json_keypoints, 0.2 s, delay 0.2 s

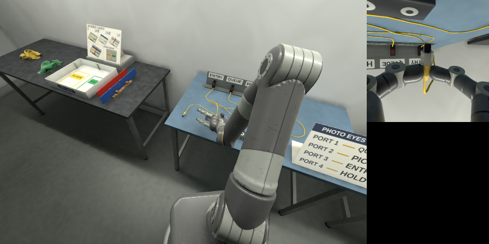R 626 -114 117, 87 -10 -47, 16 98 8, 6, tips 0 -18 157, 30 107 170, 0 12 160, -30 108 170. Base. Camera 16 149 833, 63 -6 -77, -10 -100 0
{"arm": {"points": [521.3, -101.4, 174.3, 624.2, -126.4, 116.3, 628.3, -100.7, 118.4], "thumb": [0.0, -17.7, 157.4], "index": [30.3, 107.1, 169.6], "middle": [0.0, 11.7, 160.0], "ring": [-30.3, 108.3, 169.7]}, "base": [0.0, 0.0, 0.000]}

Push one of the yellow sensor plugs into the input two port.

{"arm": {"points": [486.0, -141.3, 133.4, 601.7, -164.5, 109.7, 604.1, -144.7, 110.0], "thumb": [0.0, -11.4, 154.4], "index": [30.3, 108.0, 169.2], "middle": [0.0, 1.0, 153.9], "ring": [-30.3, 108.2, 169.7]}, "base": [0.2, 0.0, 0.000]}
